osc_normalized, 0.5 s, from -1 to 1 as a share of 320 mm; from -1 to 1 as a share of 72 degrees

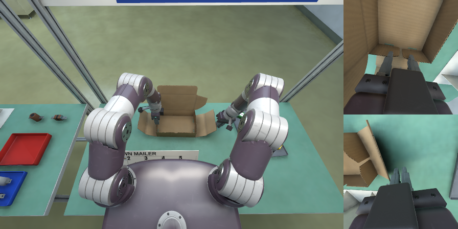R 431 -300 78, 0 22 -98, -2 -98 -22, 10. L 471 94 86, -1 1 -100, -100 2 1, 43. Base. Head 0 58. Camera 9 -3 888, 53 0 -85, 0 -100 0

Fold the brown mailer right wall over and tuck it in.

[0.003, 0.118, 0.069, -0.013, -0.003, 0.000, 0.19, 0.000, 0.001, 0.000, 0.000, 0.000, 0.000, 0.06, 0.000, 0.000, 0.000, 0.000, 0.000]
